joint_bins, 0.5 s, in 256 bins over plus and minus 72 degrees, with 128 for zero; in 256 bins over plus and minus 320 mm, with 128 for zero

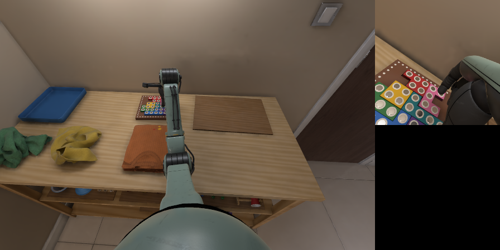R joints -12 43 87 4 -89 8, 785 190 81, 4 16 -99, 99 13 6, 45, tips 19 13 146, 19 101 147, 8 53 89, -13 48 80. Torso joints 466. Base. Camera 108 6 644, 66 5 -75, 8 -100 0

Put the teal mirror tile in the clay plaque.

129 123 158 129 115 110 102 128 128 128 128 128 128 128 128 128 128 128 128 128 128 128 128
